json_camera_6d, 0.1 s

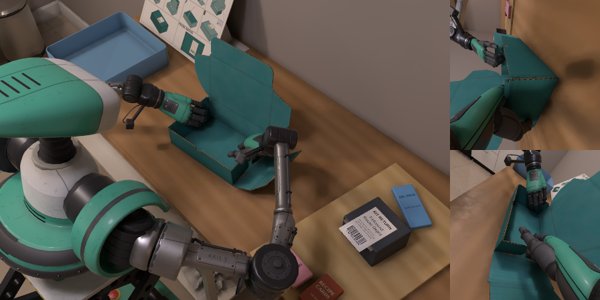R 85 47 1404, 9 68 73, -49 -61 63, 0, tips 65 96 80, 23 73 102, 5 75 107, -13 71 102, -31 63 88. L -91 -102 1572, 51 5 86, -75 -47 47, 15, tips 15 -37 123, 21 -68 125, 4 -67 125, -13 -65 121, -28 -65 110. Base. Camera 1157, -6 -65 -76
{"right": {"position": [0.085, 0.047, 1.404], "rotation": [-0.869, 0.410, -0.276, -0.486, -0.605, 0.631], "gripper": 0.000, "thumb": [0.065, 0.096, 0.080], "index": [0.023, 0.073, 0.102], "middle": [0.005, 0.075, 0.107], "ring": [-0.013, 0.071, 0.102], "little": [-0.031, 0.063, 0.088]}, "left": {"position": [-0.091, -0.102, 1.572], "rotation": [-0.424, 0.882, 0.204, -0.746, -0.468, 0.474], "gripper": 0.015, "thumb": [0.015, -0.037, 0.123], "index": [0.021, -0.068, 0.125], "middle": [0.004, -0.067, 0.125], "ring": [-0.013, -0.065, 0.121], "little": [-0.028, -0.065, 0.110]}, "base": [0.000, 0.000, 0.000]}

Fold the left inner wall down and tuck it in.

{"right": {"position": [0.086, 0.050, 1.406], "rotation": [-0.869, 0.410, -0.277, -0.485, -0.597, 0.639], "gripper": 0.000, "thumb": [0.064, 0.096, 0.080], "index": [0.023, 0.072, 0.102], "middle": [0.005, 0.076, 0.107], "ring": [-0.013, 0.071, 0.102], "little": [-0.031, 0.063, 0.087]}, "left": {"position": [-0.089, -0.099, 1.576], "rotation": [-0.423, 0.883, 0.204, -0.745, -0.467, 0.475], "gripper": 0.017, "thumb": [0.015, -0.036, 0.122], "index": [0.021, -0.070, 0.124], "middle": [0.004, -0.070, 0.124], "ring": [-0.013, -0.069, 0.121], "little": [-0.028, -0.070, 0.110]}, "base": [0.000, 0.000, 0.000]}
